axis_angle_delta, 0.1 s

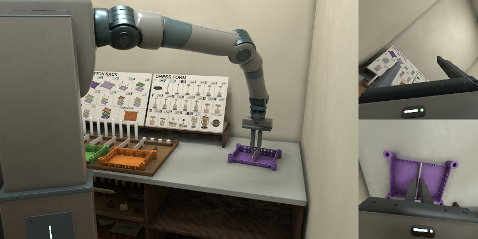R 288 -840 39, 0 0 -100, 62 79 0, 14. L 525 67 347, 75 -56 37, -57 -25 78, 128. Base. Camera -1023 -166 624, 93 -22 -28, -23 -97 0

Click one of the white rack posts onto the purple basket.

right position: 0.7 1.1 3.5; rotation: 0.03 0.03 1.00 2.0
left position: 0.0 0.0 0.0
base: 0.0 0.0 0.0
